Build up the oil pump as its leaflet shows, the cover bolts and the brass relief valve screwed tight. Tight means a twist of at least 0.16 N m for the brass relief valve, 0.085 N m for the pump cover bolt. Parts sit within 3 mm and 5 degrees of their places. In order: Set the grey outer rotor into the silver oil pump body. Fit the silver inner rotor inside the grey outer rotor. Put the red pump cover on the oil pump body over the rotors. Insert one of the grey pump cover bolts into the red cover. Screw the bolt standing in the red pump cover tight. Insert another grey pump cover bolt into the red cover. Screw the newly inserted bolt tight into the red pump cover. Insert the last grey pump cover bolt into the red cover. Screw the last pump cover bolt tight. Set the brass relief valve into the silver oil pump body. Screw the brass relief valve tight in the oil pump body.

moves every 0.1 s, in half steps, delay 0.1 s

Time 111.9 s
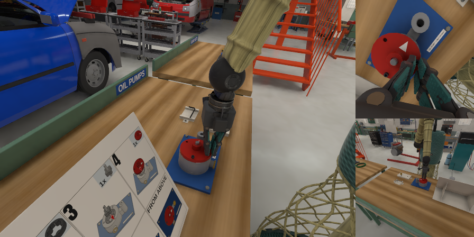C533 R532594364500600500600500500008e578426371

R502502501500498500510
R504502501500472500507
R508502502500436500500
R510500503500414500500
R510500503500408500500e489500557
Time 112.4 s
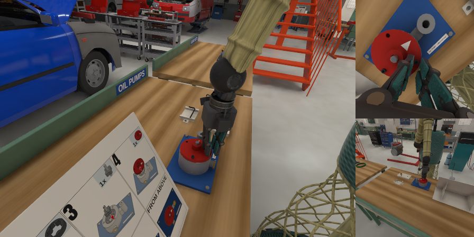C533 R533594364500600500595500530016e577426376

R509500505500408500500
R507500506501410498491
R505500506501436498500
R501500502500470500495
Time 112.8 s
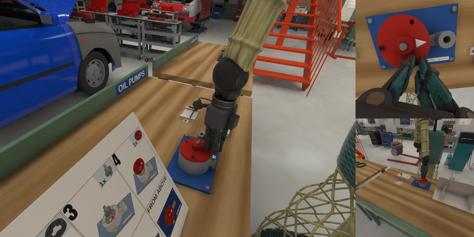C533 R535594366500600500556500583009e575426387

R499500498500512500495
R497500495500548500495
R495500494500560500500
R495500494500554500500
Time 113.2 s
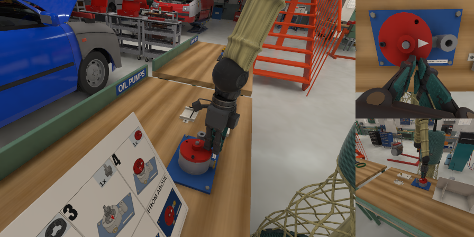C533 R534594365500600500568500573009e576426383

R497500497500548500500
R497500497500546500500
R497502497500546500500
R496502499500544500500
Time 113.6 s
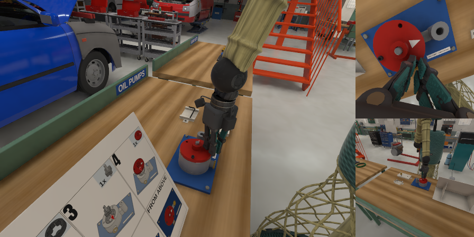C533 R533594364500600500590500543008e577426377

R498502499500532500500e501502490
hold
hold
R500502500500514500500
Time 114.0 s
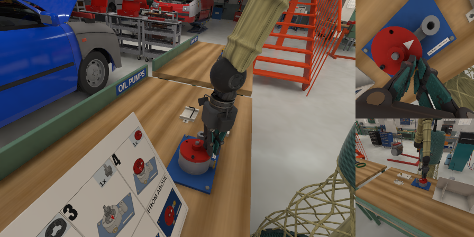C533 R533594364500600500597500526008e578426376

R498502499500524500500
R498502499500518500500
R500502500
hold
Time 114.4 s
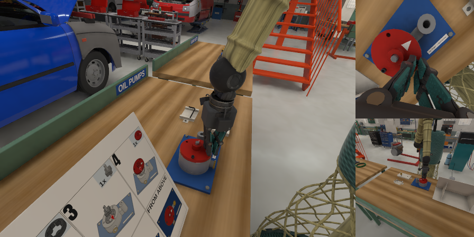C533 R532594364500600500599500514008e578426373

hold
R500502500500514500500
R498502499500526500500
R500502500500518500500
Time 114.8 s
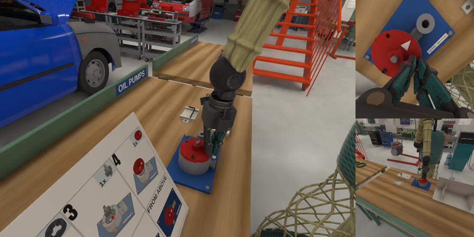C533 R532594364500600500600500507008e578426372

hold
hold
R500500500
hold
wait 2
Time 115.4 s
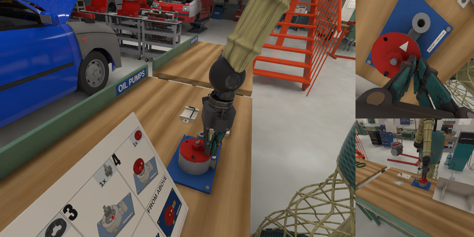C533 R532594364500600500600500502008e578426371

R500500500500500500510
R500500500500500500508
R502502501
hold
hold
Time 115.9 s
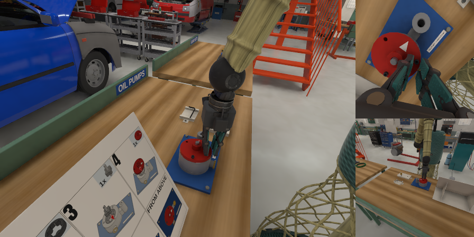C533 R532594364500600500600500502016e578426371

hold
R500492500
R500472500
R505454510500492500510
R522444540500470500500
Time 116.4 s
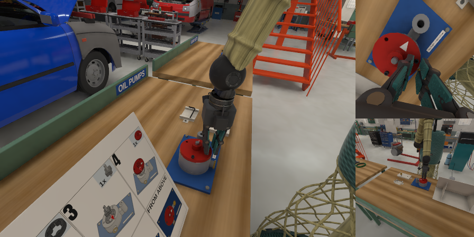C533 R532590364500600500600500503016e582422373

R533452572500446500500
R542480598500428500500
R547506608501420498500
R551516609501416498500e509500626
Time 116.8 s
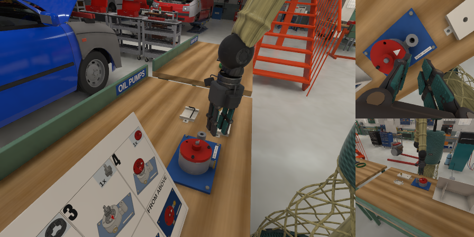C533 R540583381499600499589501545026e588416396

R551516609502416501500e514502623
R552516612502414501500e520506616
R552516612502416501500e525508612
R551516609502416499500e534512612
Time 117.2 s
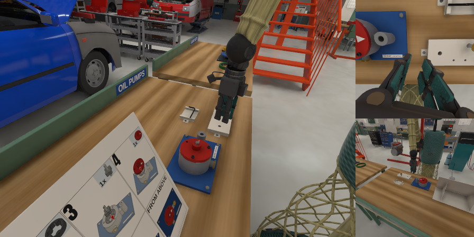C533 R551587405500600499545501589026e593417423

R551516611502416499500e541516614
R552516612502416501500e553520618
R552516612502416501500e566524624
R551518611504416501500e576532625
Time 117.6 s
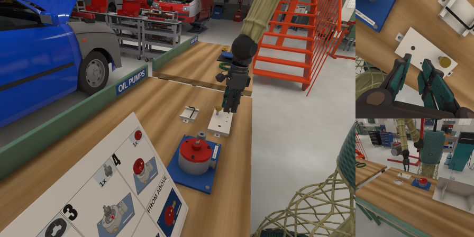C533 R562590429500600499483501599026e606422452

R545524601504424499500
R537534580504440499500
R524538553502460499500
R510534524502480499500
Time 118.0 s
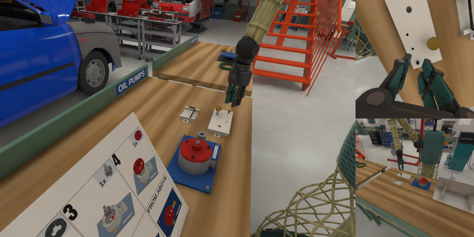C533 R571597448500600499437501578026e616430471

R502524507e467510492
hold
hold
R500500500
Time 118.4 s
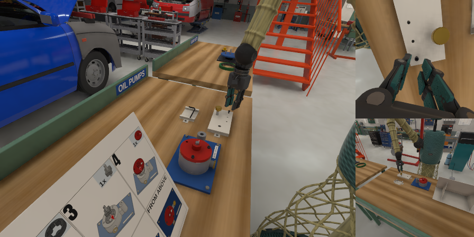C533 R572601450500600500433500574026e612432470

hold
R498504499500500500492
R501516498
R501526498
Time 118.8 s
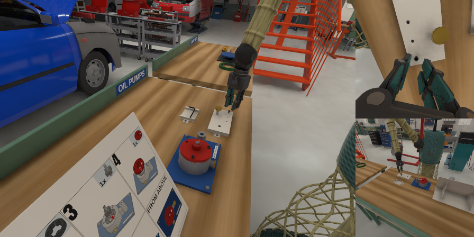C533 R572602450500600500433500575018e609432469

R499524498
R499516498
hold
hold
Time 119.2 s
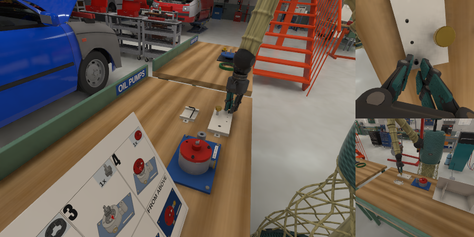C533 R572606450500600500433500575018e603434467

hold
R500500500500500500482
hold
hold
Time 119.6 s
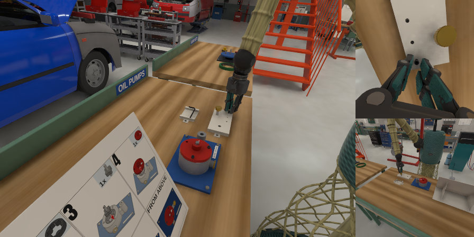C533 R572606450500600500433500575015e603434467

hold
hold
hold
R500478500
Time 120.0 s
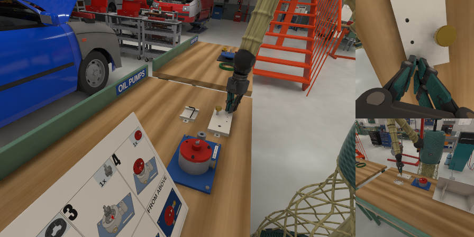C533 R572606450500600500433500575008e603434467

R497454495502496501500e565482521
R485436475500472500500e579484530
R466434452500446500500e564494531
R448452435500424500500e525512528
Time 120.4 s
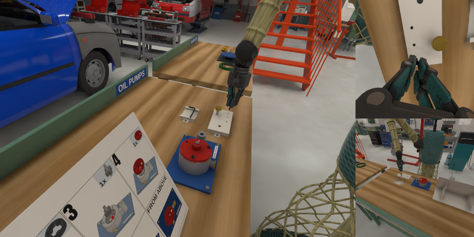C533 R568594445500600500420500559008e617431472

R441474426500412500500e485526523
R440488422498410499500e463534518
R442490422498410499500e457536512
R442490420498408501500e452536507
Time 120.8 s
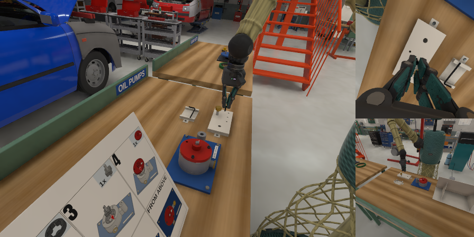C533 R556590428500600501400501497008e611436475

R442488420498408501500e448536501
R440490422498408501500e443534496
R440490422498408501500e442536493
R442490422499408502500e441536489
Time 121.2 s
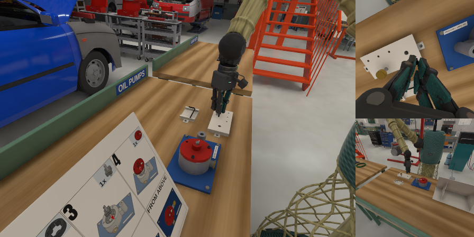C533 R543588412500600500425500434008e598443473

R442490420499408502500e440536484
R440490420498408499500
R440490422498408499500
R442492422498410501500
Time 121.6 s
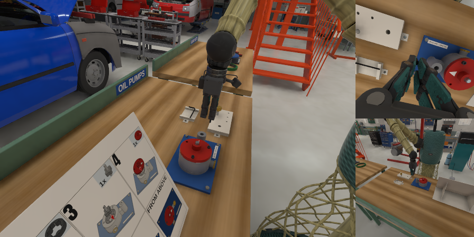C533 R530585395501600501485501401008e585450468

R442492422498410501500e441540474
R444490423498408501500e443542475
R444494423498410499500e443540468
R451502433500422500500e446538470
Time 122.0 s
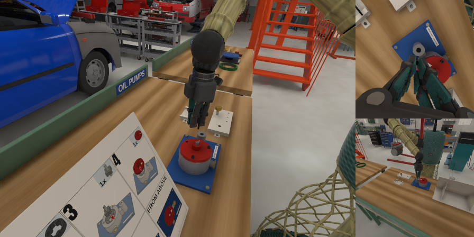C533 R518583378501600500551500414008e572458461

R462512447499438502500
R477520470498466501500
R495524490498488501500
R500516500
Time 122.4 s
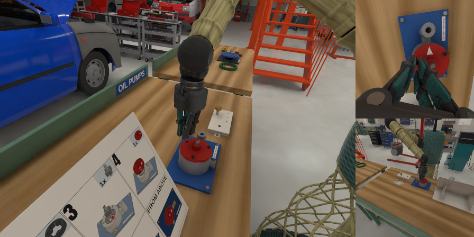C533 R512587371500600500574499432008e565464457

hold
hold
hold
R500502500
R499506498
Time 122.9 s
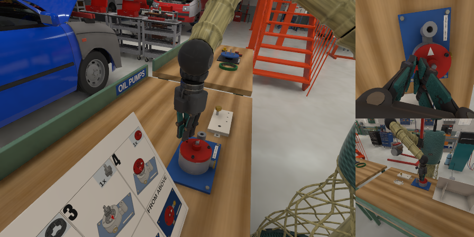C533 R512588371500600499574500432008e565464457

R499508498
R501510498
R501510498
R500510500
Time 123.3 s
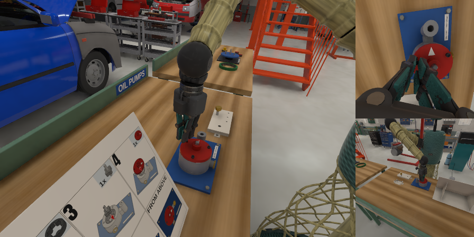C533 R512590371500600499574500432008e564465456

R500510500
R500510500
R500510500
R501510498
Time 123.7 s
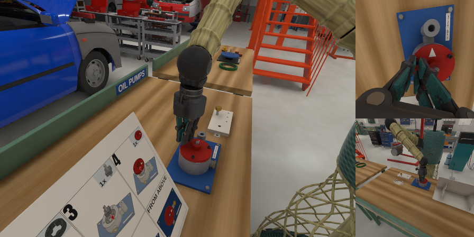C533 R512592371500600499574500432008e563466456

R501508498
R500506500
hold
hold
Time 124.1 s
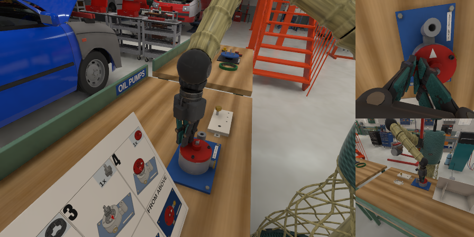C533 R512593371500600499574500432008e562467456

R496502505502548501500e499490489
R495502509502594501500
R495504511500610500500
R497504512500612500500e506462466
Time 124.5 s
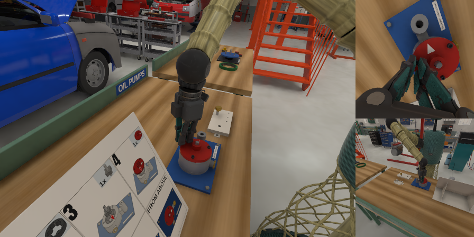C533 R512593372500600499527499404008e563462452

R500504513502612499500e505460462
R502504513502612499500e507456456
R505504512502612501500e507452450
R507504511502612501500
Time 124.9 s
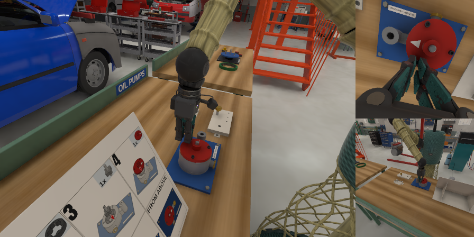C533 R512593375500600499446499416008e565453444

R508504509502612499500
R511504505502612499500
R512504503502612499500
R512504501502612499500
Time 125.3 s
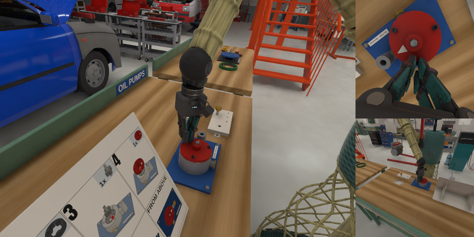C533 R514593376499600499401499484008e567442429

R511504497503612497500e506462410
R510504495503612497500
R511504493501612498500
R509504492500604500500
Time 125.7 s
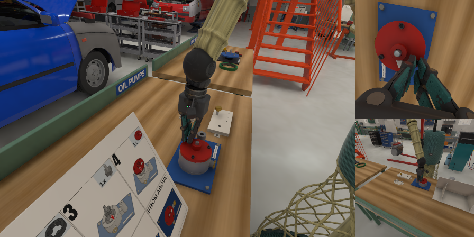C533 R517593376500600499422500563008e569434411

R504504495502564499500
R501504498502522499500
hold
hold
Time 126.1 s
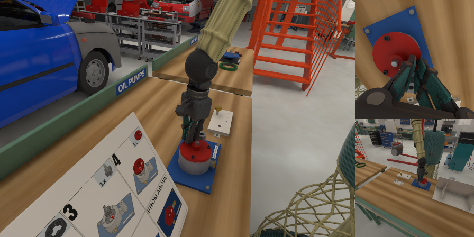C533 R517593375500600500444500583008e570432403

R495504503500450500510
R492504506500400500508
R489504507500382500500
R488500507500382500500
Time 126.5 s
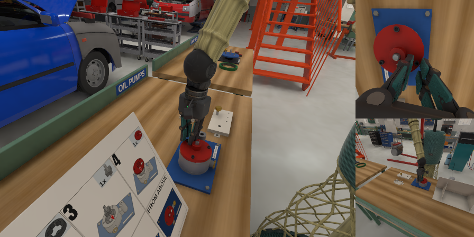C533 R516594376500600500407500538016e568436416

R489498501500382500500
R488498497500382500500e488552597
R488500497500382500500
R489502495500382500500
